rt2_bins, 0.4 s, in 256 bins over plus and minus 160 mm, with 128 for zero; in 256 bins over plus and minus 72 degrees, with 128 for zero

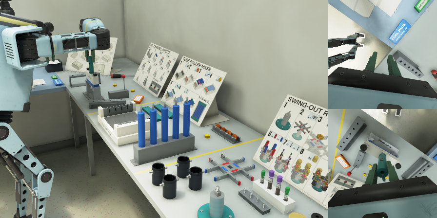R 485 -83 1037, 0 0 -100, -38 93 0, 26. L 418 267 993, -1 1 -100, 100 1 -1, 30. Base. Camera -666 -1689 1508, 69 61 -38, 66 -75 0

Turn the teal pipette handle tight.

0 128 128 128 128 127 59 255 128 128 128 128 128 128 185 128 128 128
